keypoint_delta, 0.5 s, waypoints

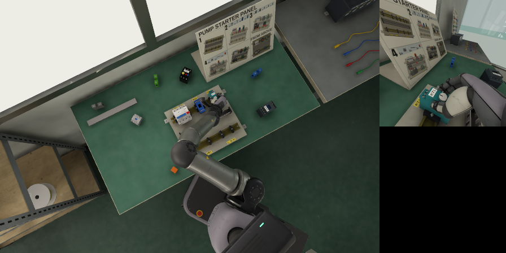R 129 1126 340, -29 81 51, 89 3 45, 16, tips 13 23 104, 18 52 105, 3 52 104, -8 37 47. Base. Camera 1204, 0 99 16, 100 0 0

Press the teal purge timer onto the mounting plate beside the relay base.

R500495501513502505487502491t503535483i498482493m501482492r500499500 B501500501
